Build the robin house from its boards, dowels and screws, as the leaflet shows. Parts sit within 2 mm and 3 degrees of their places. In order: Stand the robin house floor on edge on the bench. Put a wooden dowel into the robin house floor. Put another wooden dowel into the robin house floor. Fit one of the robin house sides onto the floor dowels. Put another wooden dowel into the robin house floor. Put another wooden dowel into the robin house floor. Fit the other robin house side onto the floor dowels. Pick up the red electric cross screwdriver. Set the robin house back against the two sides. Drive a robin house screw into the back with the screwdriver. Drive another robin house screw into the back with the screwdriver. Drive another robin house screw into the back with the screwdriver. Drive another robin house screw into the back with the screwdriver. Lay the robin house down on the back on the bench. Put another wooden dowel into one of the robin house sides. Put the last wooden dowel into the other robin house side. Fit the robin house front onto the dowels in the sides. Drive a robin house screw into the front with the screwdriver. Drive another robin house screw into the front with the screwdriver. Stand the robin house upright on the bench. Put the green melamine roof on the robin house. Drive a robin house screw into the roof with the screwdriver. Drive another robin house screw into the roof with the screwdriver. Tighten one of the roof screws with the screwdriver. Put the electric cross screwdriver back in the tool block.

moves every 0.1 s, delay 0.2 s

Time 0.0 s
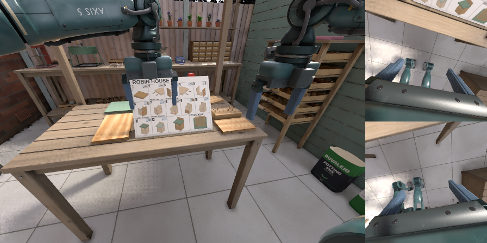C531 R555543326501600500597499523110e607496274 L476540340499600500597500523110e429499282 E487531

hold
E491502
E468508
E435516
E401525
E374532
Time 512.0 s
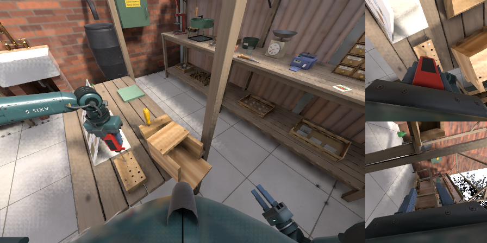C544 R576654304458500591500400500051e617581254 L426610334500600500600500501042e377537280 E500544

hold
hold
hold
hold
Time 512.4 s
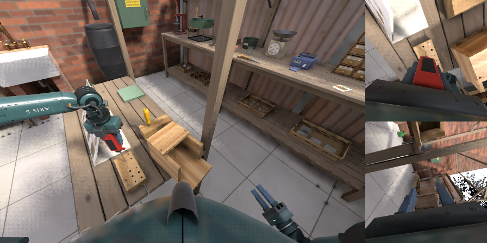C544 R576654304458500591500400500051e617581254 L426610334500600500600500501042e377537280 E500544

L500499500
L500497500
L500496500
R500500500 L500494500
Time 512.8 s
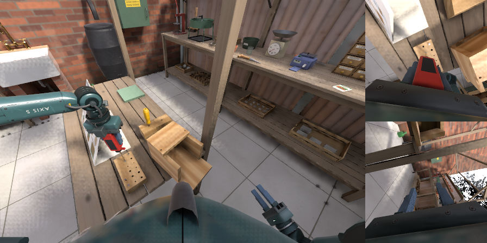C544 R576654304458500591500400500051e617581254 L426610334500600500600500501042e377537280 E500544

L500493500
L500491500
L501489500
L501488500
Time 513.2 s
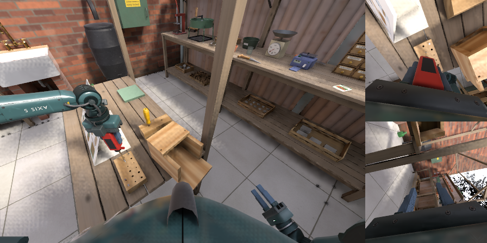C544 R576654304458500591500400500051e617581254 L426609334500600499600500501042e377537280 E500544

L500487500
L500486500
L500485500
L500484500
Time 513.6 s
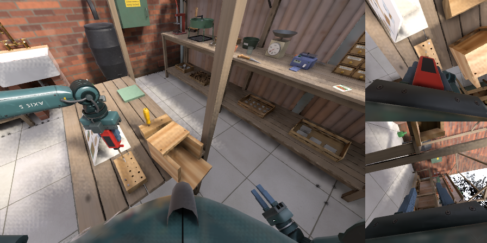C544 R576654304458500591500400500051e617581254 L426604334500600500600500501042e376535279 E500544

L500483501
L502481500500501500500
L515475500499502498500
L530470499498502496500
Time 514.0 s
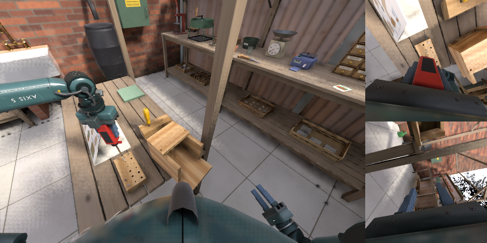C544 R576654304458500591500400500051e617581254 L427598334500600500600500501042e376533278 E500544

L539470499498502496500e515485517
L542473498498502497500
L543473498
L544473499499501500500
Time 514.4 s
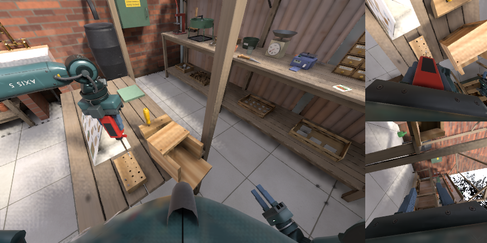C544 R576654304458500591500400500051e617581254 L437587334504600498600496498042e380529283 E500544

L542474499500501501500
L541475499500500502500
L539477500502499502500
L538479500502498503500e531482516
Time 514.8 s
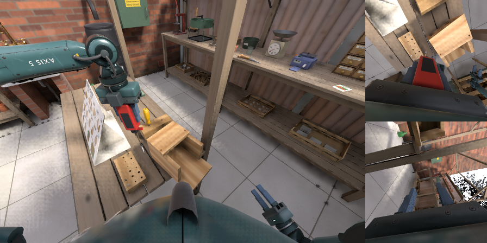C544 R576654304458500591500400500051e617581254 L455576333505600496600495496042e390523292 E500544

L531486500502498502500e526485512
L523493500502498502500
L512500500
L505502500501499500500
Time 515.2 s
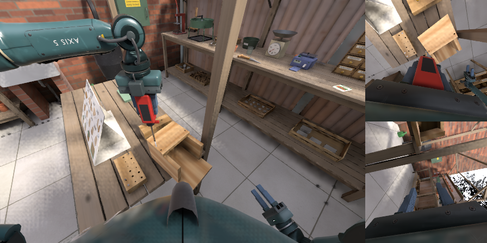C544 R576654304458500591500400500051e617581254 L470568333501600498600499498042e402517299 E500544

L501502500
hold
hold
hold
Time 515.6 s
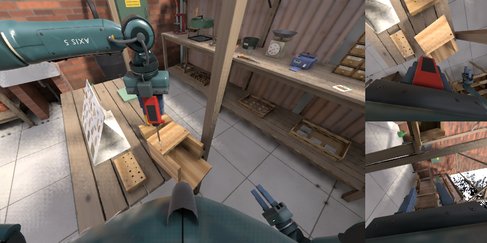C544 R576654304458500591500400500051e617581254 L474569333500600500600500500042e405516300 E500544

hold
L500500499
L500502497
L499505496
L499506495
L500505496
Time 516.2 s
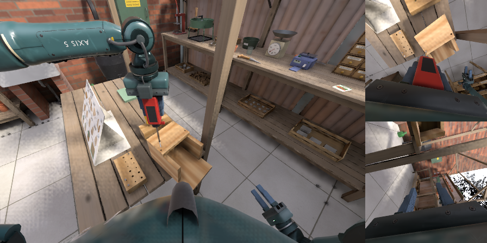C544 R576654304458500591500400500051e617581254 L474570332500600500600500500042e405517300 E500544

L500503498
hold
hold
hold
